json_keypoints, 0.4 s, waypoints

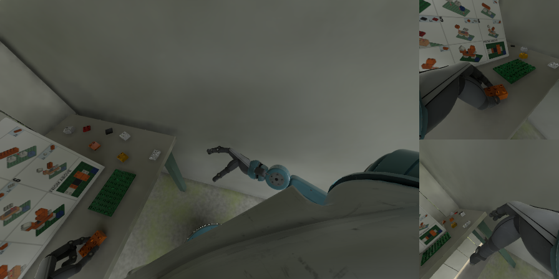R 354 -140 77, 24 91 -34, 96 -27 -5, 96, tips 15 -12 123, 21 106 124, 4 106 125. L 292 308 23, 38 -58 -72, -84 -55 0, 14, tips 16 -26 124, 17 -66 125, 7 -45 63. Base. Camera 151 -31 559, 53 -25 -81, -43 -90 0
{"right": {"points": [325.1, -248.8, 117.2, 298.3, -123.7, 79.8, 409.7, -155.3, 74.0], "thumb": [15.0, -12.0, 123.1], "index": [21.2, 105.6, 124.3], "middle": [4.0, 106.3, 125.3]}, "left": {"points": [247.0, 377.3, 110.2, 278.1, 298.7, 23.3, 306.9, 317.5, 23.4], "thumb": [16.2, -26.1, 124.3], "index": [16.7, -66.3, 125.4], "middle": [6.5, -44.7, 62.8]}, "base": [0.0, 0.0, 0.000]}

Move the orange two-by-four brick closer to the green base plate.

{"right": {"points": [325.2, -248.8, 117.0, 298.4, -123.7, 79.6, 409.8, -155.4, 73.8]}, "left": {"points": [247.1, 377.1, 106.5, 284.2, 302.6, 19.5, 300.9, 313.5, 19.6], "thumb": [20.2, -50.1, 117.3], "index": [18.7, -43.2, 116.9], "middle": [6.5, -44.7, 62.7]}}
